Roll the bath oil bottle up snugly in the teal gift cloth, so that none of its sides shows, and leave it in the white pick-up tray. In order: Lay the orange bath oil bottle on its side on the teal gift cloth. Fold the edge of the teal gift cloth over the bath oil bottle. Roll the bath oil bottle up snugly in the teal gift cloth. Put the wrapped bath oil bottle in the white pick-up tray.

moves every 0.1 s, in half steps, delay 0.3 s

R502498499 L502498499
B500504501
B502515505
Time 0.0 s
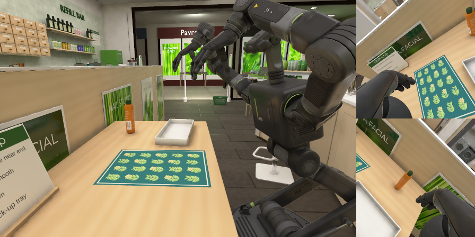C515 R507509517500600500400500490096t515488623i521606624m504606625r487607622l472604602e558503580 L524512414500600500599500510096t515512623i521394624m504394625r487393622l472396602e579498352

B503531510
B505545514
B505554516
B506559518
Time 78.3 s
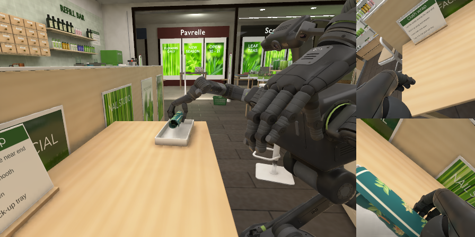C515 R493572501483599500402483506043t518513625i521572626m504571626r487569622l473565610e578545556 L539531322500600500598500520096t515512623i521394624m504394625r487393622l472396602e615526287

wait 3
R502508499501502502500
R502520499501504502500
R501532497503506501500
R501534497500508500500
R503532497500506500500
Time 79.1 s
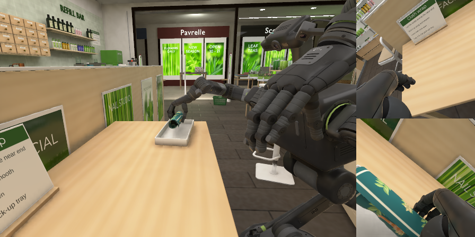C515 R493573500483598500402483506043t518513625i521572626m504571626r487569622l473565610e578544556 L539531322500600500598500520096t515512623i521394624m504394625r487393622l472396602e615526287

R506528498
R504518500
R504510500
R503504501
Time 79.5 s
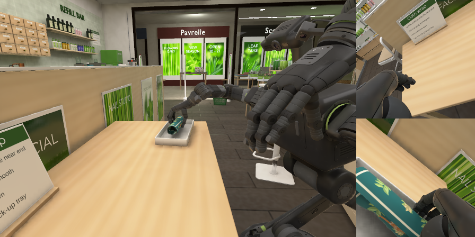C515 R493580500483598502402483511043t518513625i521572626m504571626r487569622l473565610e578545556 L539531322500600500598500520096t515512623i521394624m504394625r487393622l472396602e615526287

hold
hold
hold
hold
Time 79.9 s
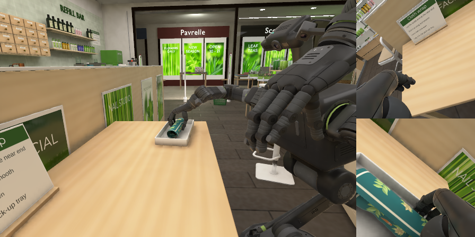C515 R493583500482598502402482511043t518514625i521572626m504571626r487569622l473565610e578545556 L539531322500600500598500520096t515512623i521394624m504394625r487393622l472396602e615526287

hold
R503496501
hold
R500498500i499480495
R500498500
R503496501
Rt500535491
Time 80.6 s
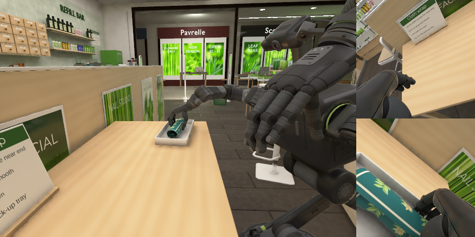C515 R493583500483598502402483511043t518514625i521572626m504571626r487569622l473565610e578545556 L539531322500600500598500520096t515512623i521394624m504394625r487393622l472396602e615526287

Rl500499500
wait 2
R502498499t499530493i500484496m500492497r501498499l499502500
Rt498513498i500499499m500504499r500508500l500510501
Rt497495500i500514500m500516500r500518500l497523500
Rt498489500i500518500m500518500r500516500l498523499
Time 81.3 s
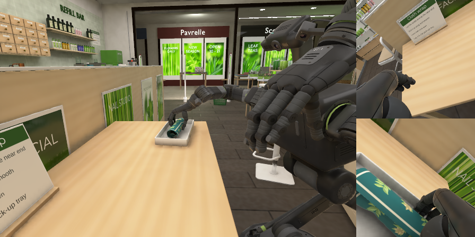C515 R493583500483598502402482511043t518514625i521572626m504571626r487569622l473565610e578545556 L539531322500600500598500520096t515512623i521394624m504394625r487393622l472396602e615526287

Rt498485500i500517499m500516500r500515499l501515497
Rt499491500i500508499m500507500r500507499l502506498
Ri500501499r500504500
hold
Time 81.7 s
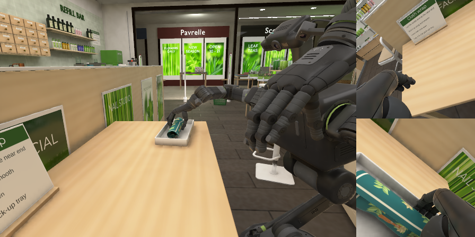C515 R493583500483598502402482511057t516512625i521583626m504584626r487584622l470586610e578545556 L539531322500600500598500520096t515512623i521394624m504394625r487393622l472396602e615526287

Rt501501500i500499500
hold
hold
hold
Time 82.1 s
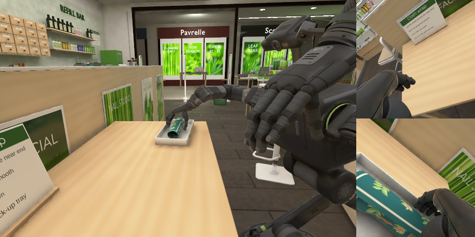C515 R493583500483598502402482511073t514502625i521591625m504591626r487591621l472591608e578545556 L539531322500600500598500520096t515512623i521394624m504394625r487393622l472396602e615526287

R503494501
R504488500
R506468499
R508440499
R513418499
R515412500
R519416498
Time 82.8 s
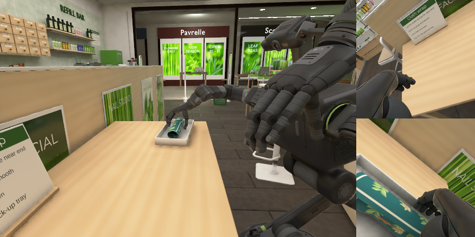C515 R494580500483598502402482511072t515503625i521590625m504591626r487591622l472592608e578545556 L539531322500600500598500520096t515512623i521394624m504394625r487393622l472396602e615526287

R522424499
R522438499
R520448500
R515466500
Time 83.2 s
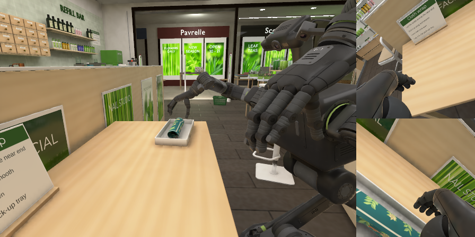C515 R496564500482598502402482511072t515503625i521590625m504591626r487591622l472592608e577543556 L539531322500600500598500520096t515512623i521394624m504394625r487393622l472396602e615526287

hold
hold
hold
hold
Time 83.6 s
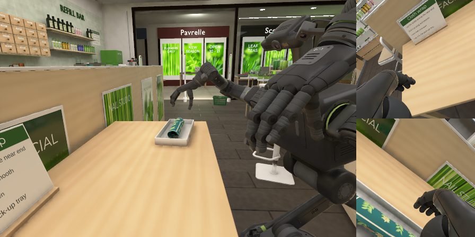C515 R500554500482598502402482511072t515503625i521590625m504591626r487591622l472592608e576541556 L539531322500600500598500520096t515512623i521394624m504394625r487393622l472396602e615526287

R502498499
hold
hold
hold
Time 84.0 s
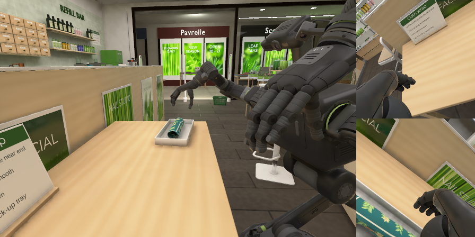C515 R500553500483598502402482511072t515503625i521590625m504591626r487591622l472592608e576540556 L539531322500600500598500520096t515512623i521394624m504394625r487393622l472396602e615526287

hold
hold
hold
hold
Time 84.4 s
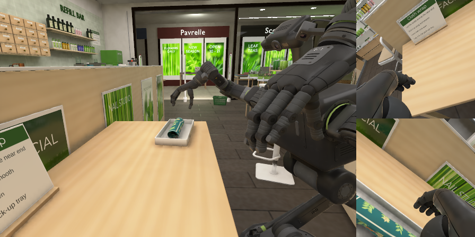C515 R500553499483598502402482511072t515503625i521590625m504591626r487591622l472592608e576540556 L539531322500600500598500520096t515512623i521394624m504394625r487393622l472396602e615526287

done
